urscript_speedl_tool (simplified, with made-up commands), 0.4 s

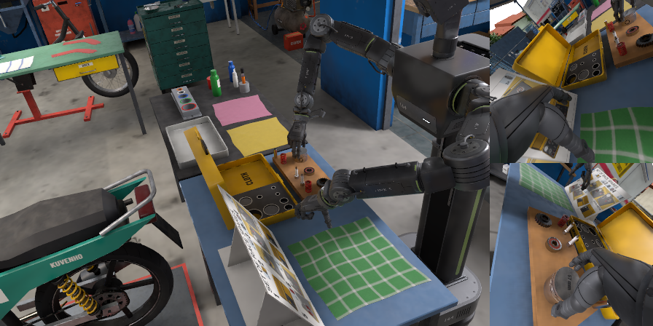R 119 929 1380, 0 100 0, -45 0 -89, 70, tips 13 -2 104, 20 80 106, 5 81 105, -8 34 56, -18 33 50. L 110 860 900, 0 100 0, 81 0 -59, 81, tips 13 11 103, 20 -89 104, 5 -89 105, -8 -34 56, -18 -33 51. Base. Camera 993, -7 57 82, 99 12 0

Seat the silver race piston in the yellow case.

right: speedl(in_tool([0.000, 0.000, 0.000, 0.00, 0.00, 0.00]), a=5)
right: rq_move(70)
right: set_thumb([0.000, 0.016, 0.000])
right: set_index([0.000, -0.010, 0.000])
right: set_middle([0.000, -0.013, 0.000])
right: set_ring([0.000, 0.000, 0.000])
right: set_little([0.000, 0.000, 0.000])
left: speedl(in_tool([-0.001, 0.000, 0.001, 0.00, 0.00, 0.00]), a=5)
left: rq_move(0)
left: set_thumb([0.000, 0.000, 0.000])
left: set_index([0.000, 0.000, 0.000])
left: set_middle([0.000, 0.000, 0.000])
left: set_ring([0.000, 0.000, 0.000])
left: set_little([0.000, 0.000, 0.000])
set_base([0.000, 0.000, 0.000])
